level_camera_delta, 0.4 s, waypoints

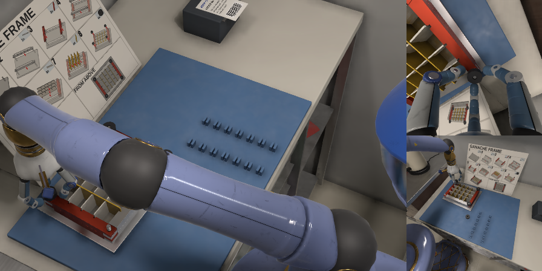R -327 1040 704, -1 100 0, -99 -1 12, 38, tips 0 -27 147, 23 14 147, -24 14 147. Base. Camera 1912, -1 78 63, 100 2 0

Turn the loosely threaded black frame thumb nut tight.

R501501499500392500501t500500500i500500500m500500500 B500500500
